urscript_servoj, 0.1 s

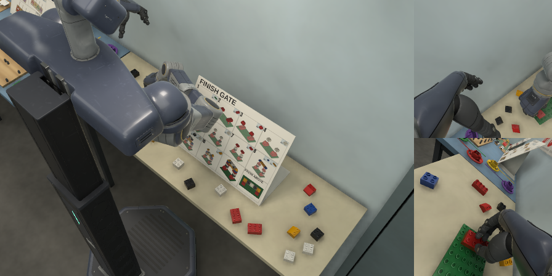R joints -23 49 -66 44 68 -43 -40, 390 243 46, 0 0 -100, -2 100 0, 9, tips 15 33 124, 24 56 125, 7 60 125, -10 40 66, -21 39 60. L joints 80 54 -57 123 59 -98 14, 405 323 344, 0 0 -100, -100 8 0, 96, tips 15 12 123, 21 -106 124, 4 -106 125, -13 -107 122, -28 -104 102. Torso joints 684. Base. Camera -324 -727 1328, 44 41 -80, 68 -73 -1
servoj([-0.4038, 0.8474, -1.1451, 0.7645, 1.1945, -0.7554, -0.7009]) # right
rq_move(230) # right
set_thumb([0.015, 0.033, 0.124]) # right
set_index([0.024, 0.056, 0.125]) # right
set_middle([0.007, 0.060, 0.125]) # right
set_ring([-0.010, 0.040, 0.066]) # right
set_little([-0.021, 0.039, 0.060]) # right
servoj([1.4025, 0.9499, -0.9920, 2.1441, 1.0241, -1.7085, 0.2410]) # left
rq_move(0) # left
set_thumb([0.015, 0.012, 0.123]) # left
set_index([0.021, -0.106, 0.124]) # left
set_middle([0.004, -0.106, 0.125]) # left
set_ring([-0.013, -0.107, 0.122]) # left
set_little([-0.028, -0.104, 0.102]) # left
set_torso([0.684])
set_base([0.000, 0.000, 0.0000])

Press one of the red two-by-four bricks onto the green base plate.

servoj([-0.4311, 0.8367, -1.1279, 0.7055, 1.2198, -0.7299, -0.7527]) # right
rq_move(250) # right
set_thumb([0.015, 0.037, 0.124]) # right
set_index([0.024, 0.051, 0.125]) # right
set_middle([0.007, 0.056, 0.125]) # right
set_ring([-0.010, 0.040, 0.067]) # right
servoj([1.3999, 0.9503, -0.9932, 2.1385, 1.0225, -1.7061, 0.2393]) # left
set_base([0.000, 0.000, 0.0001])
